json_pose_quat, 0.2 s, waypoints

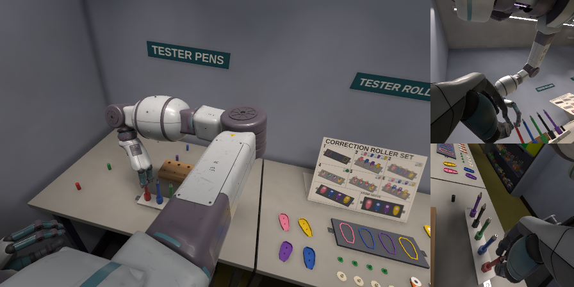R 573 47 982, 7 8 -99, -71 -70 -11, 14, tips 21 41 153, 33 75 154, 9 75 154. L 293 177 966, 78 -57 -26, -21 15 -97, 30, tips 22 -33 154, 30 -83 155, 6 -84 154. Base. Camera 74 -304 1598, 79 13 -60, 23 -97 8
{"right": {"position": [0.573, 0.047, 0.982], "rotation": [0.052, -0.922, 0.384, -0.015], "gripper": 0.014, "thumb": [0.021, 0.041, 0.153], "index": [0.033, 0.075, 0.154], "middle": [0.009, 0.075, 0.154]}, "left": {"position": [0.293, 0.177, 0.966], "rotation": [0.273, -0.360, 0.708, -0.543], "gripper": 0.030, "thumb": [0.022, -0.033, 0.154], "index": [0.030, -0.083, 0.155], "middle": [0.006, -0.084, 0.154]}, "base": [0.000, 0.000, 0.000]}

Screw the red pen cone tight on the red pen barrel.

{"right": {"position": [0.575, 0.047, 0.982], "rotation": [0.049, -0.924, 0.379, -0.018], "gripper": 0.005, "thumb": [0.021, 0.046, 0.153], "index": [0.033, 0.071, 0.154], "middle": [0.009, 0.071, 0.154]}, "left": {"index": [0.030, -0.083, 0.154], "middle": [0.006, -0.083, 0.154]}}
